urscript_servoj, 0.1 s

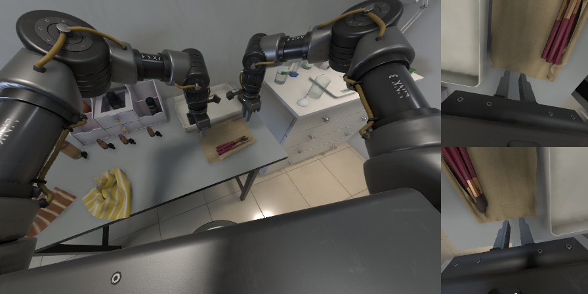R joints 104 21 -121 82 -66 16 47, 598 -226 69, 1 0 -100, 97 24 1, 20. L joints 104 -7 -118 76 -64 20 99, 545 -13 69, 0 0 -100, -97 -24 0, 20. Torso joints 625. Base. Head -11 55. Camera 119 -14 560, 56 -11 -82, -19 -98 0
servoj([1.8144, 0.3723, -2.1071, 1.4330, -1.1548, 0.2779, 0.8155]) # right
rq_move(209) # right
servoj([1.8125, -0.1257, -2.0655, 1.3289, -1.1112, 0.3529, 1.7204]) # left
rq_move(209) # left
set_torso([0.625])
set_base([0.000, 0.000, 0.0000])
set_head([-0.1893, 0.9671])

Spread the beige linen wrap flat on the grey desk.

servoj([1.8293, 0.4311, -2.0740, 1.5883, -1.1731, 0.2271, 0.9002]) # right
servoj([1.8186, -0.1245, -2.0093, 1.4380, -1.1374, 0.3073, 1.8178]) # left
set_base([0.000, 0.000, -0.0002])
